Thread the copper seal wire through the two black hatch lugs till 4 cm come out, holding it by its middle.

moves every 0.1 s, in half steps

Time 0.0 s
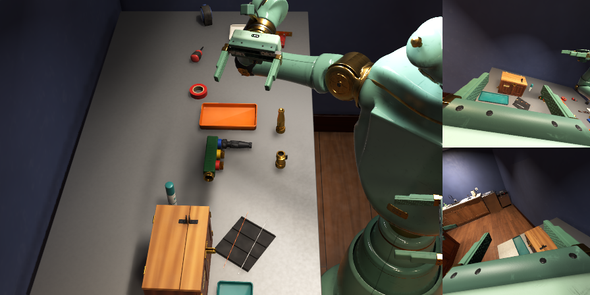C548 R499719491467526409407505536110e508769572 L573740406402511519518489598110e673787383

hold
R502494501 L502494501
R501482502e500484500 L501482502e508476500
R501464502e504468501 L501464502e514454502
R503450503e505454504 L503450503e513442504
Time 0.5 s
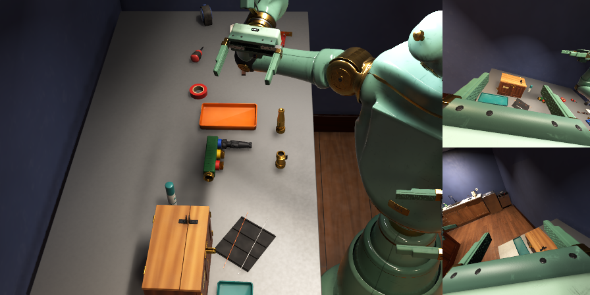C548 R500713491467526409407505536110e508765572 L573734407402511519518489598110e674782383

R503444503e502444507 L504446501e510440501
R502448501e502446507 L500448500e508442500
R501452498500500500500e503452505 L498452499e506446502
R500456500e503456505 L500456500e507452504
R499460502e505460504 L502460501e509456505
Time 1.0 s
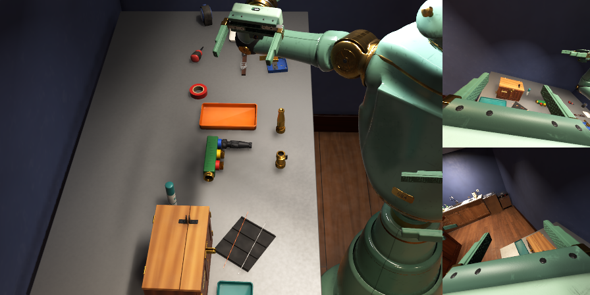C548 R500700491467526409407505536110e509750574 L573721407402511519518489598110e676767383

R500460500e503460503 L500460500e507454504
R499462498e504462501 L499462498e509454505
R499474498e504476499 L499476498e512464508
R500492500 Le511484505
hold
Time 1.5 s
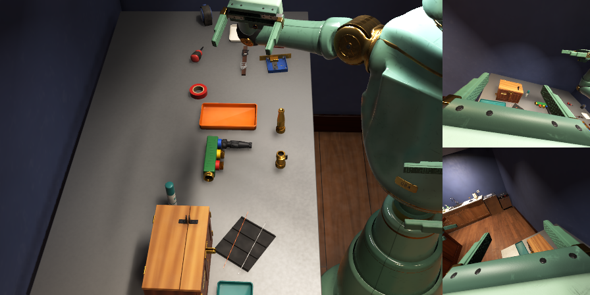C548 R500694491467526409407505536110e510743574 L573715407402511519518489598110e679757385

hold
hold
hold
R502498501
R502502494502498501500
R503512482505492504500
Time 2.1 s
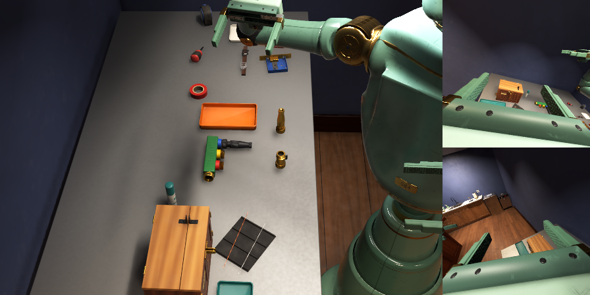C548 R500694490467526409407505535110e509743574 L573715407402511519518489598110e679757385

R506526466509484505500e501500504
R508538452508476507500e505500506
R513550441510468507500e504500507
R517564434509464505500e504500507
R523580428506460502500e506500508
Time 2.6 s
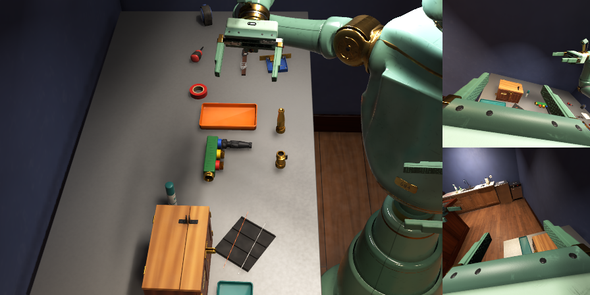C548 R502706477487533407401497513110e510742575 L573715407402511519518489598110e679757385

R523590428501460496500e506502508
R522600431494464492500e508502509
R520610439489472487500e509504511
R511622449489482482500e508502509
R501632461489496480500e509500513
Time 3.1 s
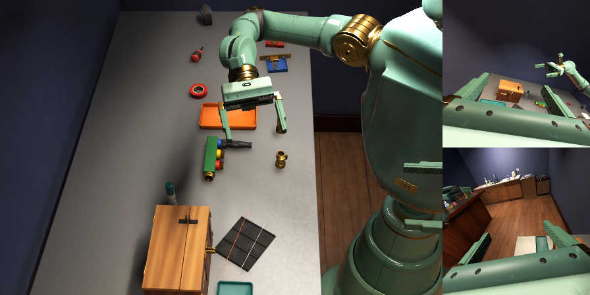C548 R507734459517529406401505484110e512742578 L573715406402511519518489598110e679757385

R488646476493510481500e509498513
R478662496499522483500e511500513
R472676519508530488500e510496515
R473686544518536495500e509492513
R477686566527538500500e505488512
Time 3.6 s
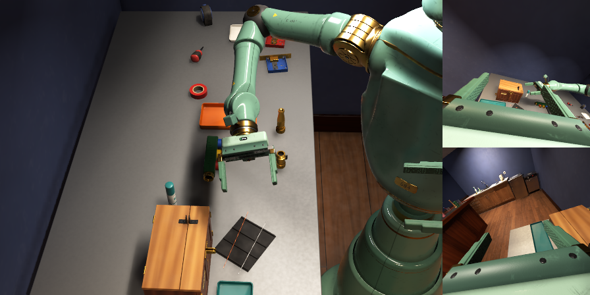C548 R502778460502529404402517503110e515742581 L573715406402511519518489598110e679757385

R483680587532536503500e504486509
R491666602540532505500e502486507
R501640604540524507500e501486504
R505614599537518509500e499486504
R507586585531514507500e498488501
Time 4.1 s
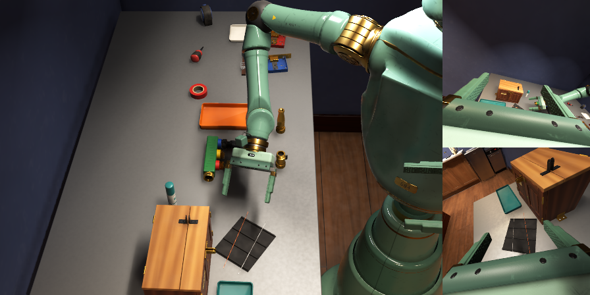C548 R500818485476556421406506532110e516741584 L573715407402511519518489598110e679757385

R508556560524508505500e498490501
R505528535514504502500
R502510515
hold
hold
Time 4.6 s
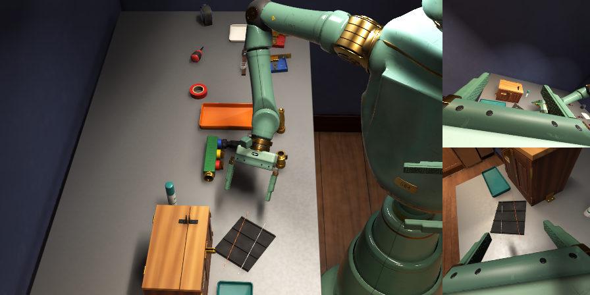C548 R501826494472564429407500536110e516740584 L573715406402511519518489598110e679757385

hold
hold
R496506486500500500478
R489514472500500500460
R485524458500500500460
R481534449500500500460
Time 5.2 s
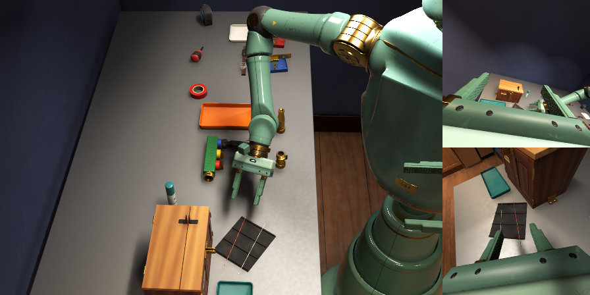C548 R499829488472564429407500537049e517747582 L573715407402511519518489598110e679757385

R478542438500500500470
R478546433
R481544443
R485538458
R489530472
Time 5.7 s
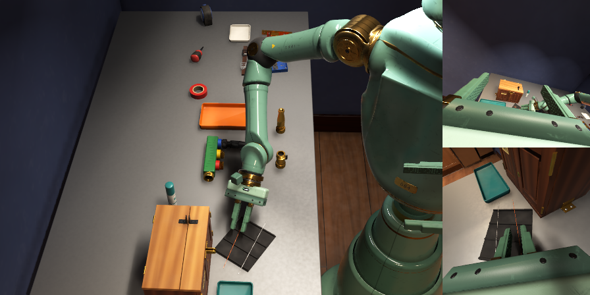C548 R494841473472564429407500536019e516763570 L573715406402511519517489598110e679757385

R491522481
R496518486
R496514491
R497510495
R499504498
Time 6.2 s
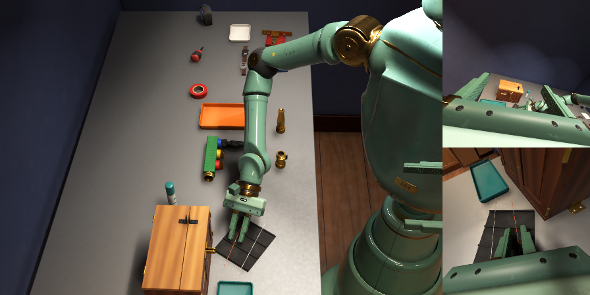C548 R492846469472564429407500537019e517767566 L573715406402511519518489598110e679757385

hold
hold
R500500500500500500481
hold
hold
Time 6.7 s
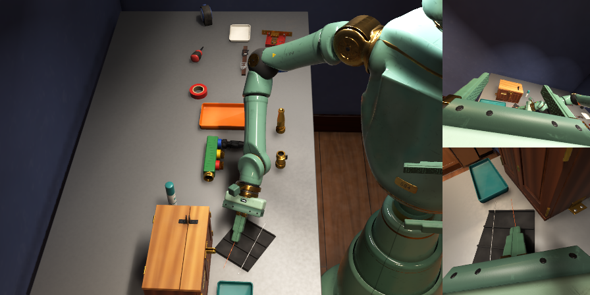C548 R492846469472565429407500537000e517768565 L573715406402511519518489598110e679757385

hold
R500496500
R501484502
R501470502
R500452500
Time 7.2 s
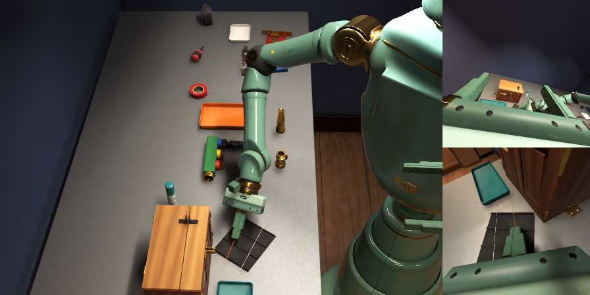C548 R492842469472564429407500537000e516765566 L573715406402511519518489598110e679757385

R500438500
R500444500
R500460500
R500478500
hold
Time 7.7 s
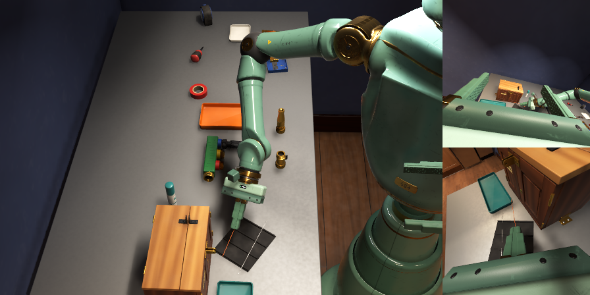C548 R492831469472565429407500537000e512756569 L573715406402511519518489598110e679757385

hold
hold
R506482500500502500500
R513464498500506500500
R518444495500514500500
R521432492500522500500
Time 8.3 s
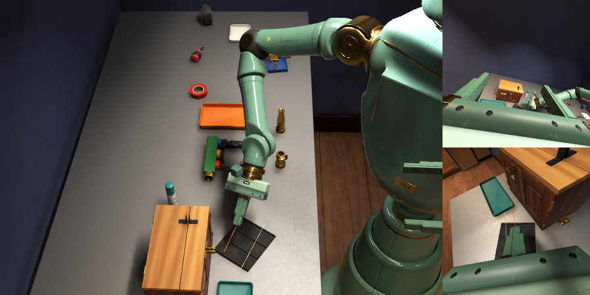C548 R494824468468564430409500542000e511754570 L573715406402511519518489598110e679757385

R520432487499530502500
R517438484499536502500
R513448483499538502500
R509456482499538502500
R507464483500538500500
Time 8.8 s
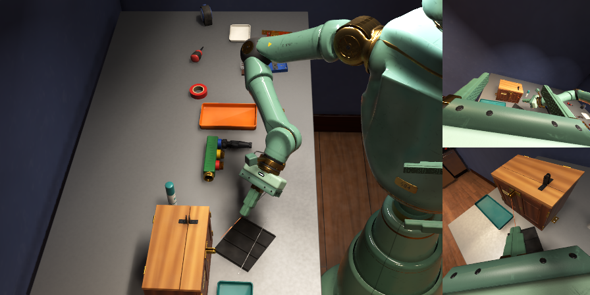C548 R498809465448564443426500568000e512760566 L573715406402511519518489598110e679757385

R505468483500538500500
R503474484499538502500
R503476484499538502500e537578436
R500480485499538502500
R500484485499538502500
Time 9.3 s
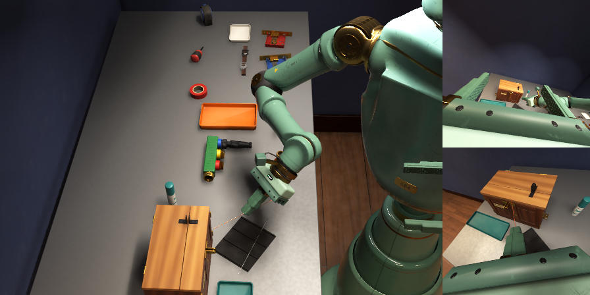C548 R499802461431563464454500589000e520779550 L573715406402511519518489598110e679757385

R498486487499538502500
R495488488499538502500
R493490488499540502500
R493494490499538502500
R492496493500534500500
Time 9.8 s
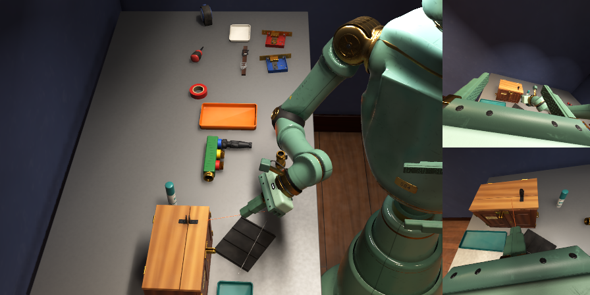C548 R498799458423563490487500599000e534792530 L573715406402511519517489598110e679757385

R489498495500528500500
R488502497502522501500
R488502499501516502500
R489502501499510502500
R491502502498508499500
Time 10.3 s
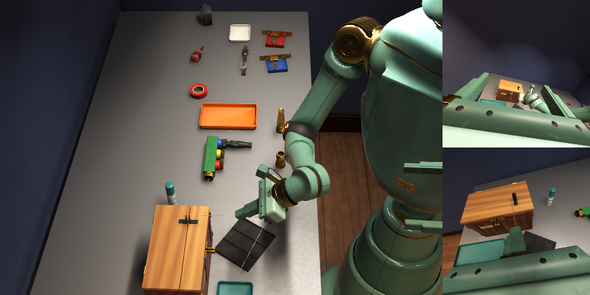C548 R495800458422562505506500600000e539794521 L573715406402511519518489598110e679757385

hold
hold
hold
R498500501
R493502504
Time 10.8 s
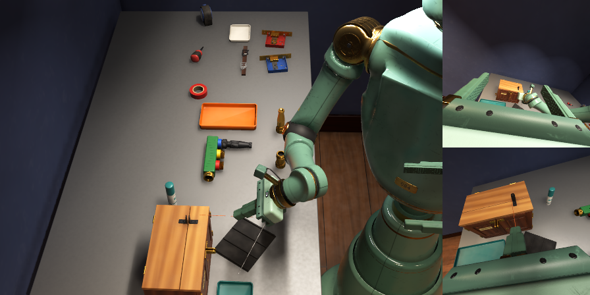C548 R494800458422563506508500600000e539794521 L573715406402511519518489598110e679757385

R488504505
R486506504500502500500
R486508504
R486508504499502502500
R489506503
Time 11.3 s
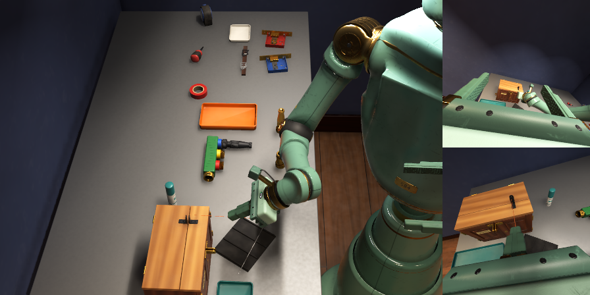C548 R490802459422562507509500600000e537793522 L573715406402511519518489598110e679757385

R491506502500500500500
R493504502
R498502501
hold
R500500500
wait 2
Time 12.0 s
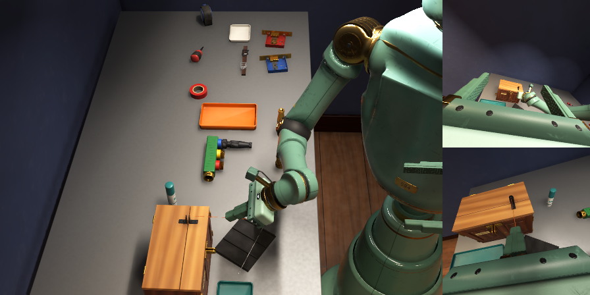C548 R489803459422562507509500600000e536793523 L573715406402511519518489598110e679757385

R498502501
R496504501
R496504501
R496504501
R494504500
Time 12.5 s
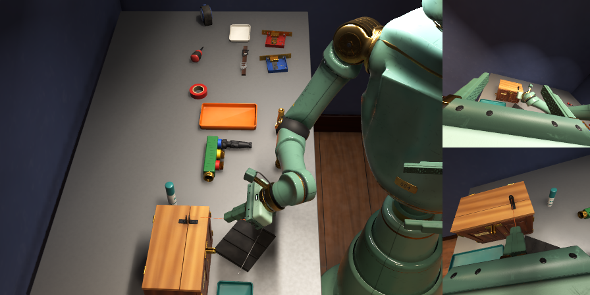C548 R487804459422562507509500600000e535792524 L573715406402511519518489598110e679757385

R494504500
R496506501
R496504501
hold
R498498501
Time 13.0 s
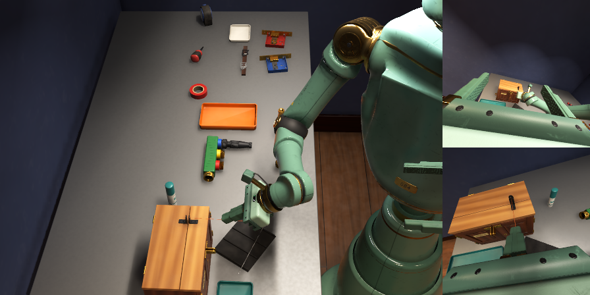C548 R486805459422562507509500600000e534792524 L573715406402511519518489598110e679757385

hold
R500496500
R500496500
hold
hold
R498498501
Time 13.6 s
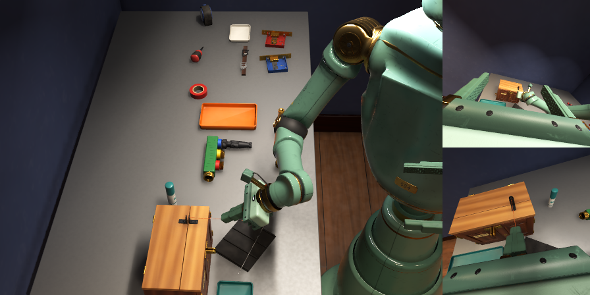C548 R486805459422562507509500600000e533791524 L573715406402511519518489598110e679757385

R496498501
R493498502
R493498502
R491500502
R489500501
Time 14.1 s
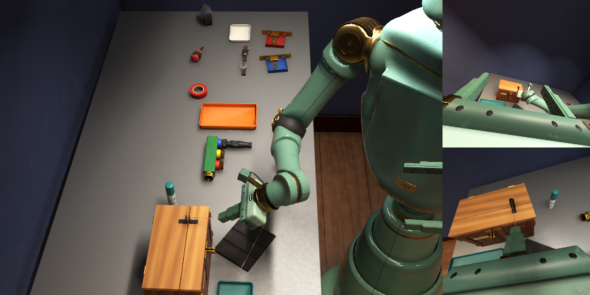C548 R484804459422562507509500600000e532791524 L573715406402511519518489598110e679757385

R487500502
R482500503
R477500502
R474498503
R472498504
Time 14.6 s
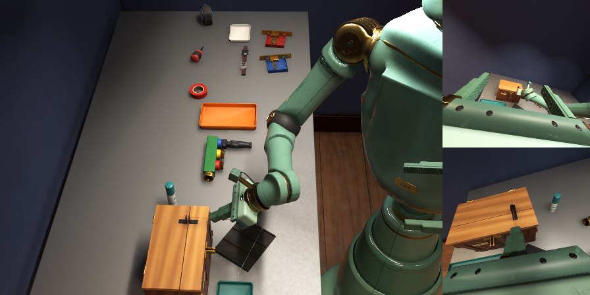C548 R478804460422562507509500600000e529789525 L573715406402511519518489598110e679757385

R472500502
R474498503e478484504
R479498502
R485500502
R491500502
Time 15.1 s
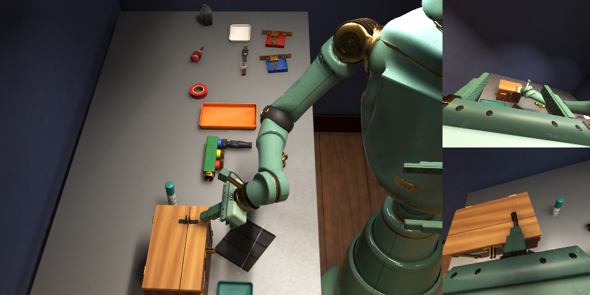C548 R472805460422562507509500600000e524785526 L573715406402511519518489598110e679757385

R496498501
hold
hold
hold
R502500501500500500516
hold
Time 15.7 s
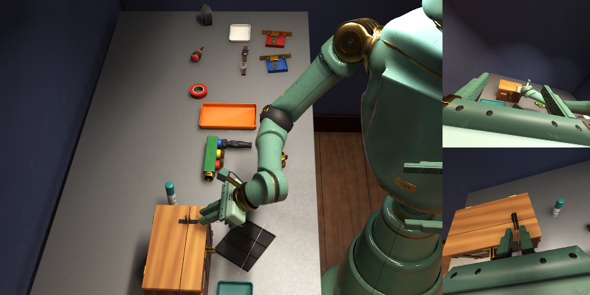C548 R472804460422562507509500600016e524785527 L573715406402511519518489598110e679757385

hold
hold
R506492500500500500509
R517478499
R532462497500500500514
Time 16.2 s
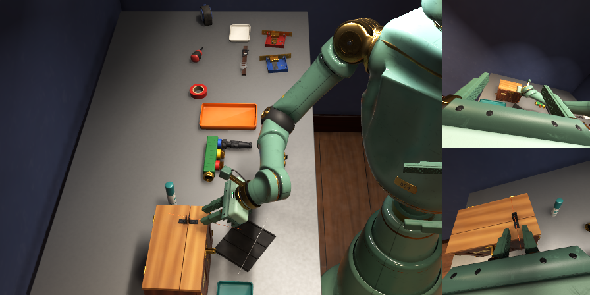C548 R474801460422562507509500600038e525786526 L573715406402511519518489598110e679757385

R547446495
R553438497500500500512
R553436497
R542446498502502501504
R530460498
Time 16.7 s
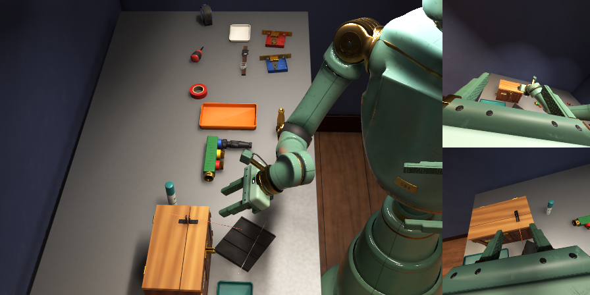C548 R487787459423563507509500600055e535791516 L573715406402511519518489598110e679757385

R517476499
R508490500
R502498501499500502500
hold
hold
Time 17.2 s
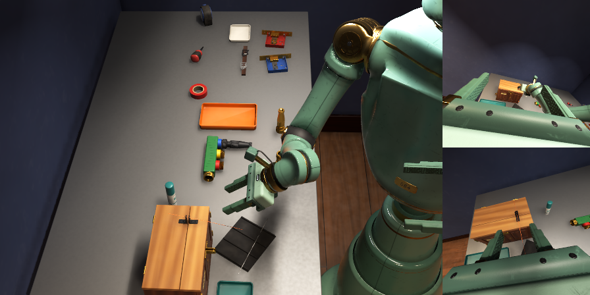C548 R488785459422562507509500600055e538792514 L573715406402511519518489598110e679757385

hold
hold
hold
hold
hold
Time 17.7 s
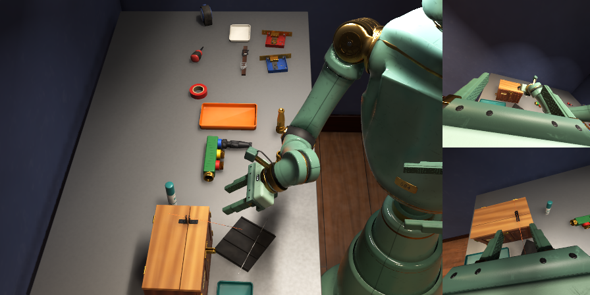C548 R488785459422562507509500600055e538792514 L573715406402511519518489598110e679757385

hold
hold
hold
hold
hold
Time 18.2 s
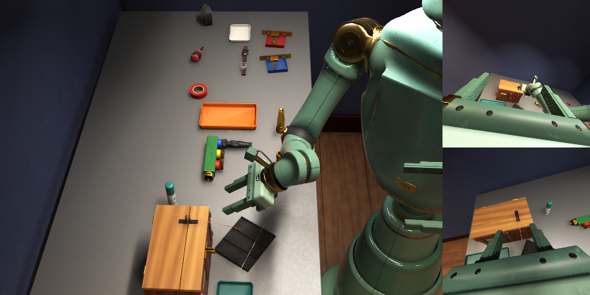C548 R488785459422562507509500600055e538792514 L573715406402511519518489598110e679757385

done
